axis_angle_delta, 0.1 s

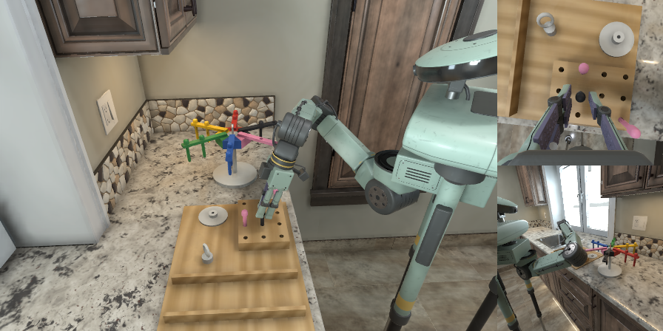R 504 260 101, 23 21 -95, 68 -73 0, 30. Base. Camera 146 832 654, 49 -70 -52, -82 -57 -2

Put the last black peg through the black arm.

position: 0.0 0.0 -0.3; rotation: 0.35 0.83 0.43 0.2
